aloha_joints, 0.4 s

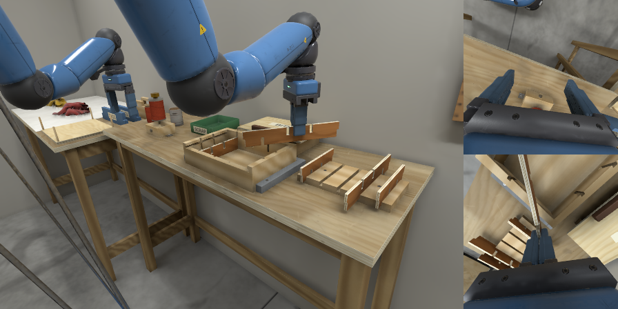R joints 5 19 90 0 -108 42, 543 -261 966, 0 -1 -100, 74 68 0, 5. L joints 18 11 104 0 -114 -18, 468 344 981, 0 0 -100, 0 100 0, 94. Torso joints 793. Base. Camera -67 -489 1172, 75 54 -38, 56 -83 -6
[0.320, 0.187, 1.812, -0.001, -1.998, -0.320, 1.00, 0.094, 0.324, 1.568, -0.008, -1.888, 0.730, 0.06, 0.793, 0.000, 0.000, 0.000]

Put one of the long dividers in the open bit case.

[0.320, 0.187, 1.811, 0.000, -1.998, -0.320, 1.00, -0.124, 0.286, 1.623, -0.004, -1.912, 1.618, 0.00, 0.793, 0.000, 0.000, 0.000]
